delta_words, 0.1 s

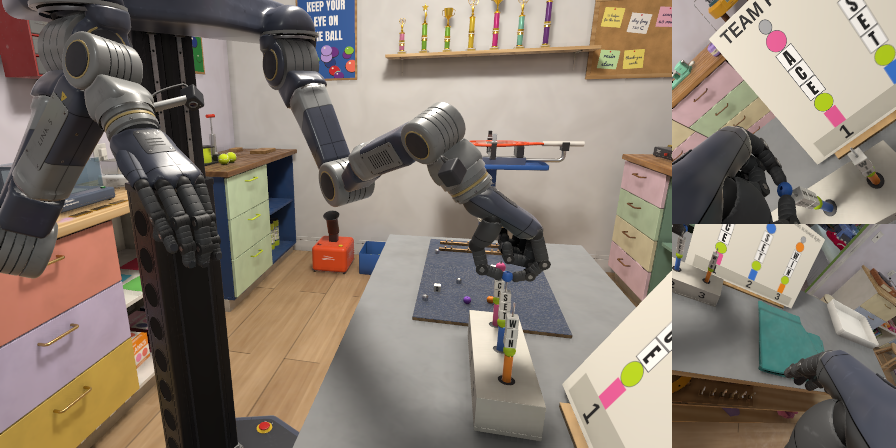R -189 163 500, 0 100 0, 75 0 -66, 96, tips 15 -12 123, 21 106 124, 4 106 125, -13 107 122, -28 104 102. L 240 254 570, 0 100 0, -97 0 25, 3, tips 18 -33 106, 18 -58 108, 7 -43 68, -10 -41 61, -22 -40 55. Base. Camera 412, 0 28 96, 100 2 0

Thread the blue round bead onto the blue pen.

R right 0 tipaway 0 L right 0 tipaway 0 close 2t499499499i500503499m500500501r500501500l500500500 B500500500
